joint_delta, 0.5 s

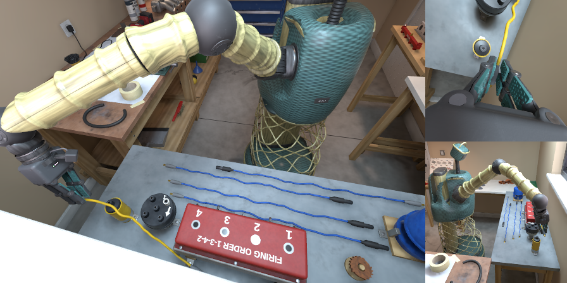R joints 134 23 -64 67 53 -80 22, 650 -857 1043, 29 18 -94, 95 -16 26, 12. Torso joints 503. Base. Camera 868 -440 1536, -61 -6 -79, 1 100 -8

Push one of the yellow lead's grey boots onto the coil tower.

R634491501563491398440488 T499 B500500500
